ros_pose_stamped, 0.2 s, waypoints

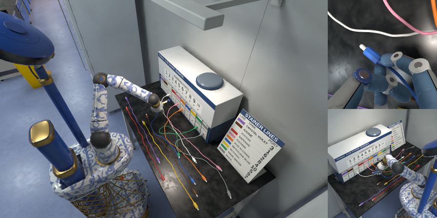R 513 158 912, 32 38 -87, -55 -67 -50, 15, tips 0 29 102, 8 1 144, -9 1 144. Base. Camera 114 -739 1892, 31 64 -70, 88 -47 -3
pose: {position: {x: 0.5130, y: 0.1578, z: 0.9122}, orientation: {x: -0.909, y: 0.327, z: -0.088, w: 0.243}}
gripper: {position: 0.0146}
thumb: {thumb_x: 0.0000, thumb_y: 0.0286, thumb_z: 0.1025}
index: {index_x: 0.0082, index_y: 0.0013, index_z: 0.1437}
middle: {middle_x: -0.0090, middle_y: 0.0015, middle_z: 0.1438}
base: {forward: 0.0000, left: 0.0000, turn_left: 0.000}

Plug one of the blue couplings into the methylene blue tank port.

pose: {position: {x: 0.5409, y: 0.1114, z: 0.9137}, orientation: {x: -0.853, y: 0.455, z: -0.123, w: 0.225}}
gripper: {position: 0.0103}
thumb: {thumb_x: 0.0000, thumb_y: 0.0282, thumb_z: 0.1017}
index: {index_x: -0.0067, index_y: -0.0008, index_z: 0.1357}
middle: {middle_x: 0.0049, middle_y: 0.0005, middle_z: 0.1366}
base: {forward: 0.0003, left: 0.0003, turn_left: -0.001}
